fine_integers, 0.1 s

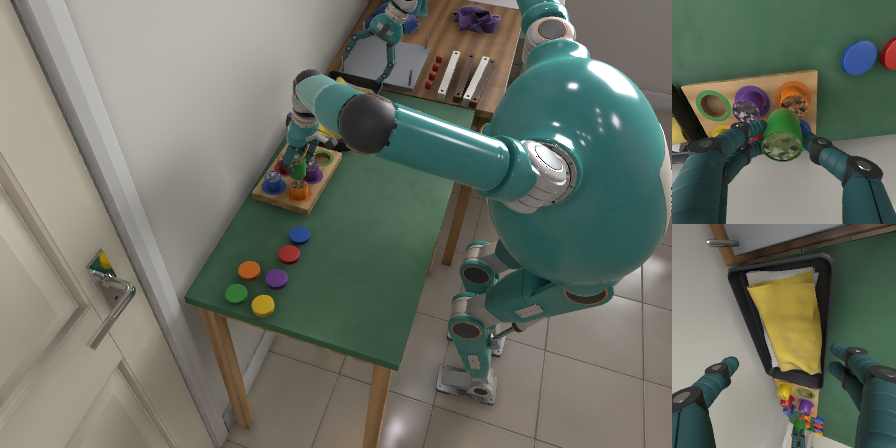R 533 -271 136, 40 32 -86, -92 14 -38, 100, tips 0 -59 146, 12 58 147, -12 57 147. L 574 134 113, 20 -5 -98, 22 98 0, 34, tips 0 25 145, 12 -26 147, -12 -25 147. Base. Camera 181 1010 1009, 21 -62 -76, -94 -33 1
53279,-27111,13607,-17748,19076,-553,9960,0,-5901,14581,1152,5802,14685,-1151,5736,14682,57366,13353,11311,3195,29221,-366,3369,0,2547,14492,1151,-2570,14652,-1152,-2494,14655,0,0,0

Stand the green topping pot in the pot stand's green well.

53271,-27100,13686,-17745,19067,-554,9967,0,-5878,14567,1152,5755,14665,-1152,5775,14676,56803,9440,11409,4218,29178,-526,1876,0,1032,14030,1152,-1287,14348,-1151,-1306,14355,14,2,3
